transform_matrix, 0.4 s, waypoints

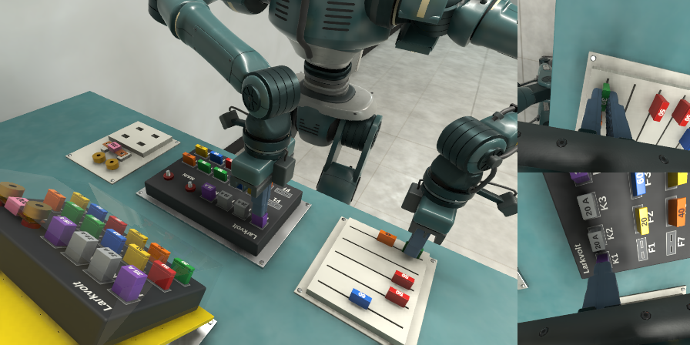R 464 110 878, 1 0 -100, -100 0 -1, 0. L 350 356 838, 0 0 -100, 100 0 0, 8. Base. Camera 815 303 1265, -68 -39 -61, -54 84 7
right matrix: -0.004 -1.000 0.005 0.464 -1.000 0.004 0.001 0.110 -0.001 -0.005 -1.000 0.878; gripper: 0.000
left matrix: 0.003 1.000 0.003 0.350 1.000 -0.003 0.001 0.356 0.001 0.003 -1.000 0.838; gripper: 0.008
base: 0.000 0.000 0.000

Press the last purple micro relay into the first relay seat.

right matrix: -0.002 -1.000 0.001 0.464 -1.000 0.002 0.002 0.110 -0.002 -0.001 -1.000 0.875
left matrix: 0.003 1.000 0.001 0.351 1.000 -0.003 0.000 0.357 0.000 0.001 -1.000 0.837; gripper: 0.000
